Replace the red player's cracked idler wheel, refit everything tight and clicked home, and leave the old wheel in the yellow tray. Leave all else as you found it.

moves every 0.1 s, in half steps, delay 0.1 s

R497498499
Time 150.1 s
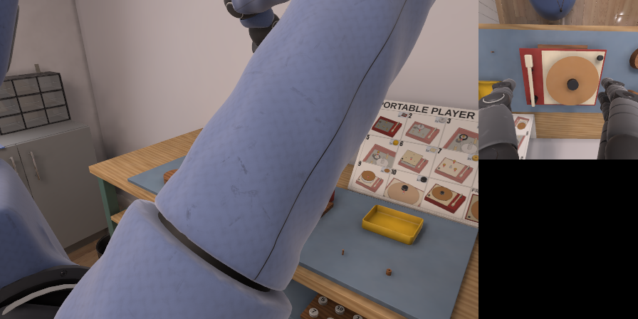C523 R509570457500600500427500568152t500408677i515590678m485590678e542467350

R497492499
R497480499e502486504
R496464500e500468504
R496450500e499458503
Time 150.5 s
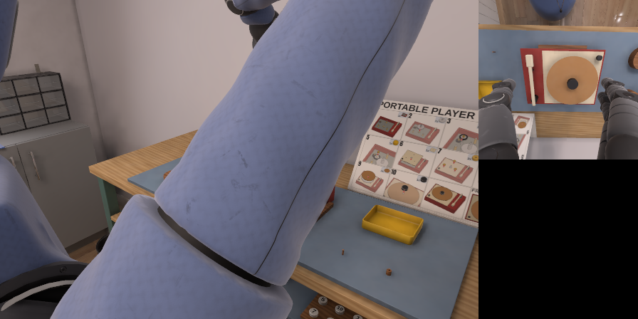C523 R509567457500600500427500568152t500408677i515590678m485590678e542466350

R497446499e496458502
R498452501e499462503
R498460501e503464505
R497460499e503462505
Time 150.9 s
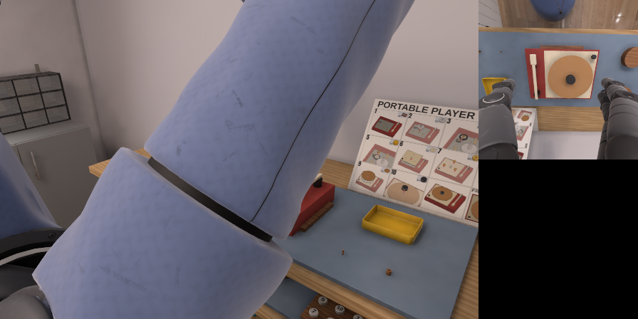C523 R509557457500600500427500568152t500408677i515590678m485590678e541456350

R496458500e503462505
R496468500e505466506
R497484499e505482506
hold
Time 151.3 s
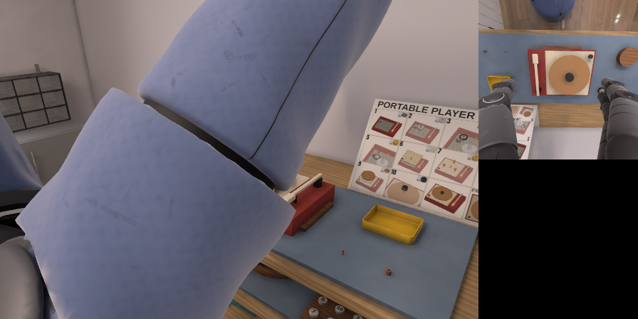C523 R509550457500600500427500568152t500408677i515590678m485590678e541448350

hold
hold
hold
hold
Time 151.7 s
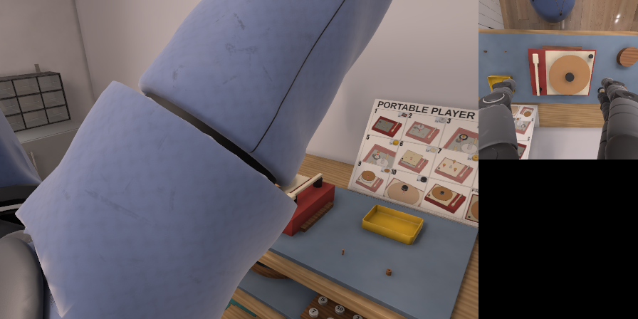C523 R510550457500600500427500568152t500408677i515590678m485590678e542447350

B500506501
B500517502
B500531503
B499543505
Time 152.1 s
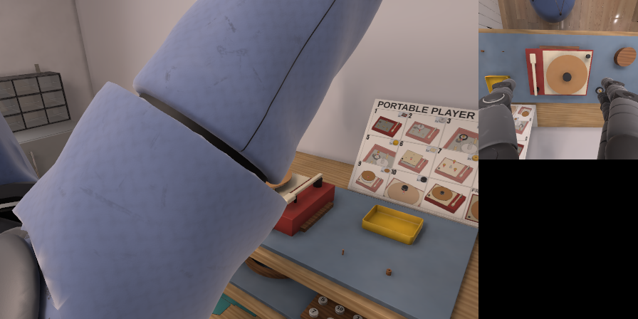C523 R506550460500600500427500568152t500408677i515590678m485590678e539447353

B499552507
B499558507
B499562507
B498562508
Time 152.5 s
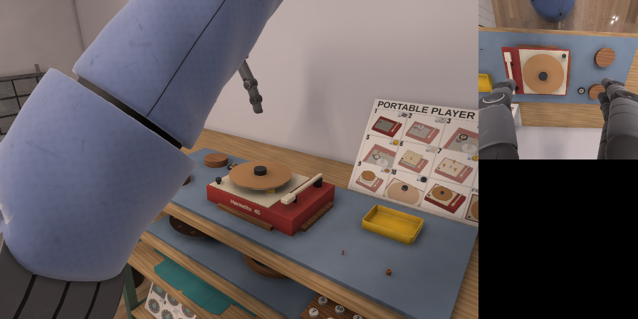C523 R485550478500600500425500567152t500408677i515590678m485590678e522447370

B499560508
B499555507
B499547506
B499536505
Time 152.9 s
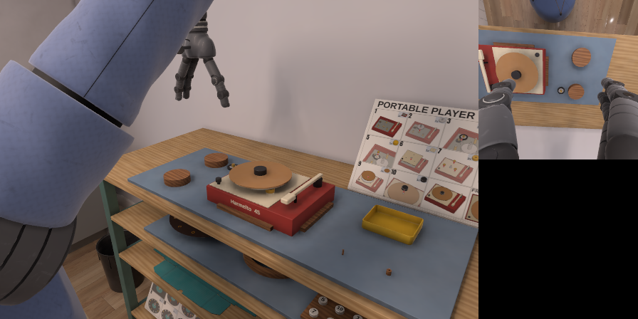C523 R463550496500600500424500565152t500408677i515590678m485590678e502447389

B500523503
B500510501
hold
hold
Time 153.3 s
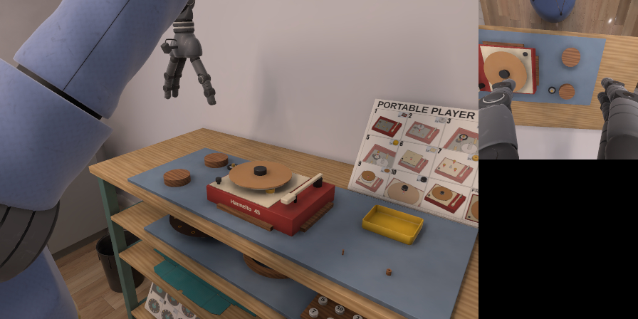C523 R455550502501600500424501565152t500408677i515590678m485590678e494447397

hold
hold
hold
hold
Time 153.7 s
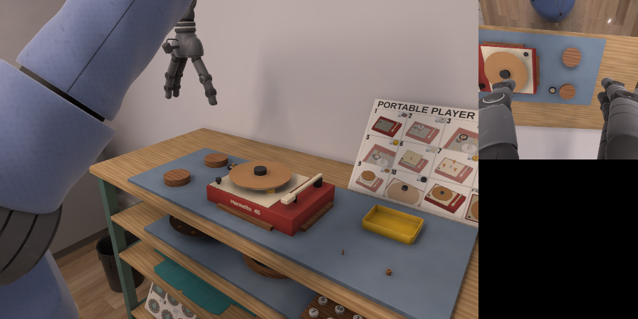C523 R456550502500600500424500565152t500408677i515590678m485590678e494447397

hold
R497498499 E498501
E481506
E452515
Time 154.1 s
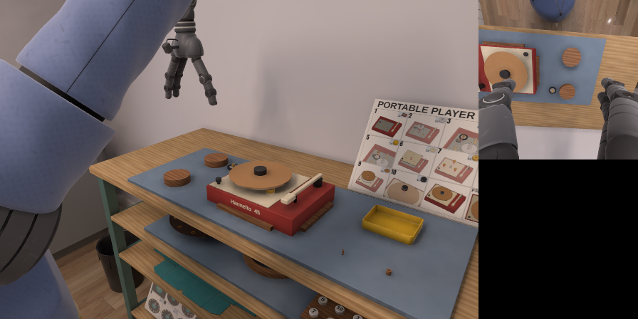C523 R456550502500600500424500565152t500408677i515590678m485590678e494447397

E420525
E399532
E399532
E419526
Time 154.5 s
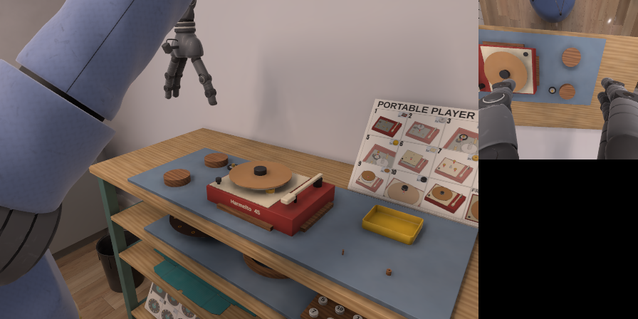C523 R456550502500600500424500565152t500408677i515590678m485590678e494447397

hold
hold
hold
hold
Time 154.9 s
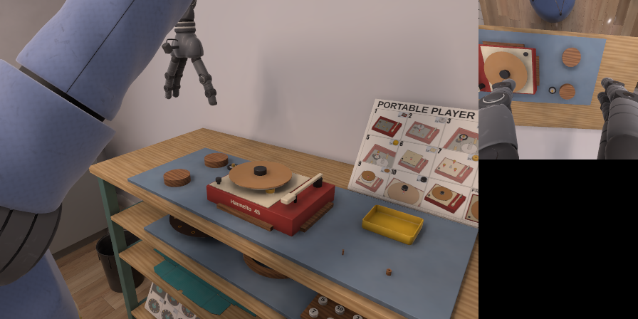C523 R456550502500600500424500565152t500408677i515590678m485590678e494447397

hold
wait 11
R514498490t500507500i500494500m500494500
R533498479t500512500i500488500m500488500
R555498465t500511500i500489500m500489500
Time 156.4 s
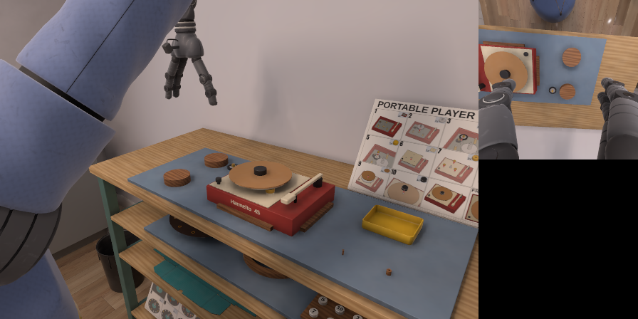C523 R457550501500600500424500564152t500410677i515589678m485589678e495447396

R572498454t500509499i500490499m500490499e541502450
R583502448t500507499i500489499m500489499e544502443
R590508445t500506500i500489500m500489500e549508441
R590518445t500506500i500488500m500488500e551514443
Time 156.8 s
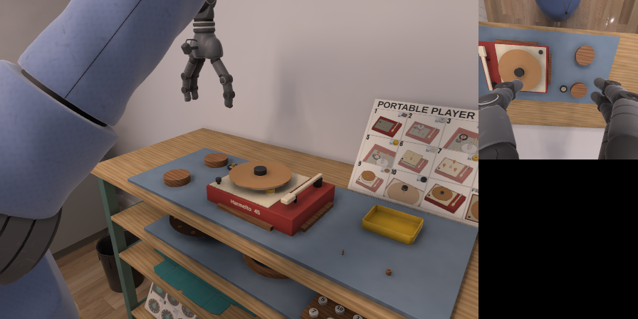C523 R473550492500600500424500564128t500423677i515574678m485574678e503447385

R592526446t500507500i500494500m500494500e551518445
R588538448t500508500i500495500m500495500e551526450
R580552453t500508500i500496500m500496500e551532457
R567570458t500500501i500495500m500495500e550540469
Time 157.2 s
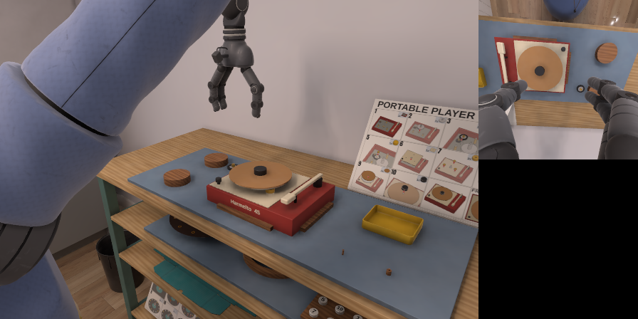C523 R493556481500600500424500564110t500431677i515564678m485564678e515451372

R554584466t500515501i500483500m500483500e549546480
R535590477t500503500i500499500m500499500e545550494
R519586486i500500501m500500501e537548506
R507568493i500508500m500508500e528538509
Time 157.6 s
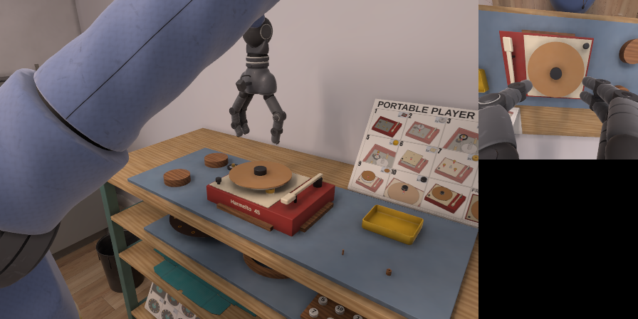C523 R506574473500600500424500564089t500442678i515553678m485553678e525460367

R499548497e518528510
R496524499
hold
hold
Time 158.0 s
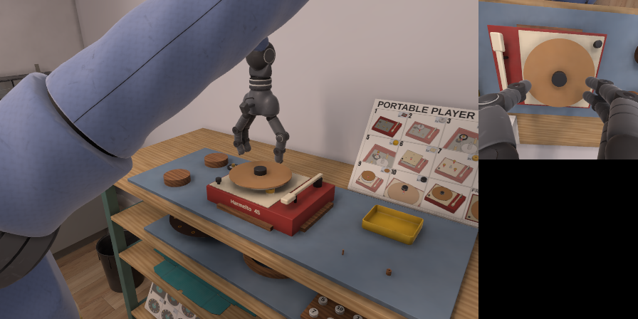C523 R507586473500600500424500565100t500438677i515560678m485560678e529465369

hold
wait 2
R497496501
R494494501
hold
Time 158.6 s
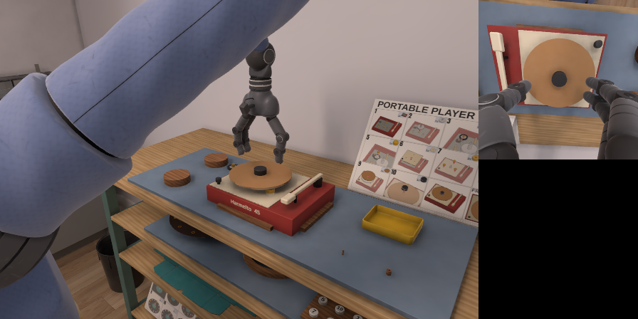C523 R507586473500600500424500565100t500438677i515560678m485560678e529465369

hold
hold
R499502502500502500500t500509500i500494500m500494500
R501508503t500514500i500488500m500488500
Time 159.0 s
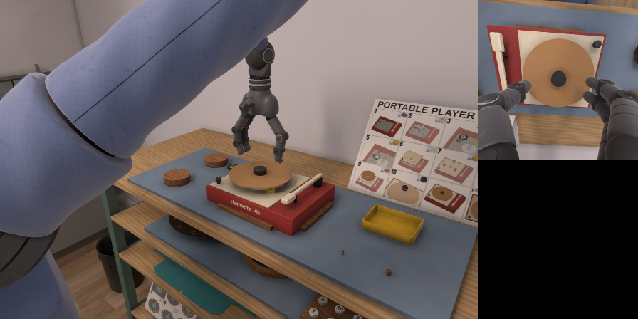C523 R507586473500600500424500565100t500438677i515560678m485560678e529465369

R499516502500502500500i500488500m500488500
R497520501i500488496m500488496
R497520501t500506494i500488489m500488489
R497520501t500509488i500488484m500488484
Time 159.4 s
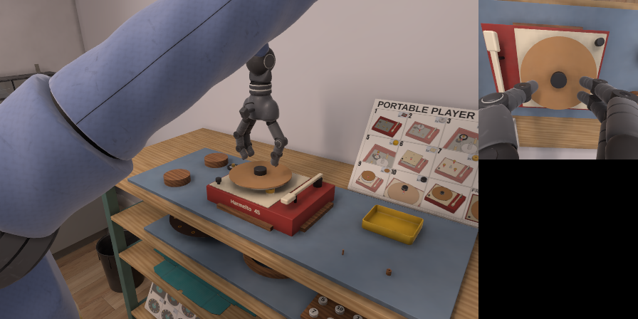C523 R507590473500600500425500566072t500451677i515546676m485546676e530467370

R497516501t500511483i500489486m500489486
R498512499t500510487i500496493m500496493
Rt500502497i500497497m500497497
R496500499t500499501
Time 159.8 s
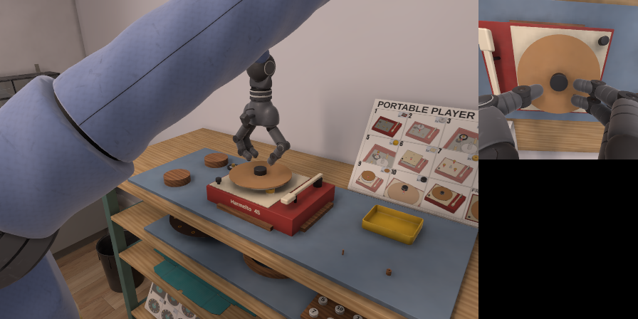C523 R507593473500600500425500566047t500464660i515534661m485534661e531470371

R496498499t500498501
Rt500501496
Rt500502499i500499499m500499499
Rt500505499i500495498m500495498
R497504501t500502499i500498499m500498499
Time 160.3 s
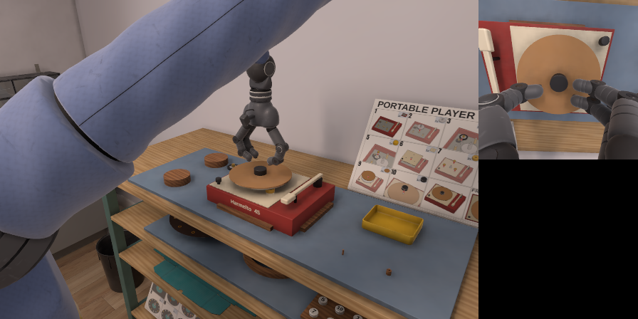C523 R507593473500600500425500566047t500464659i515533660m485533660e531470371

R497514501t500505498i500496499m500496499e503508507
R497522501t500500499i500503501m500503501e504512508
R496522499e507516507
R497520498i500503501m500503501e510518507
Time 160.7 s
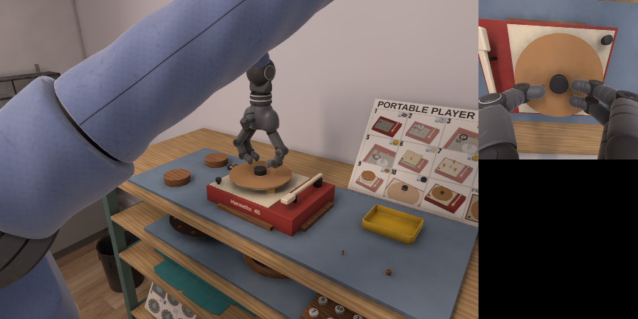C523 R507597473500600500425500566039t500468658i515529659m485529659e531471372

R498516499e508514506
R497514501e506512506
R496512499
R496508499
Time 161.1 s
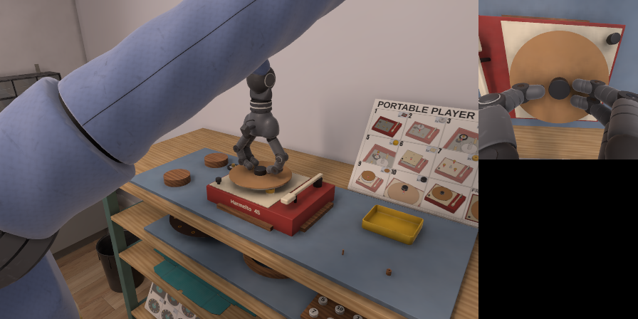C523 R507601473500600500425500566044t500466659i515532660m485532660e532473374

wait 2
R497498501
hold
Rt500507500i500495500m500495500
hold
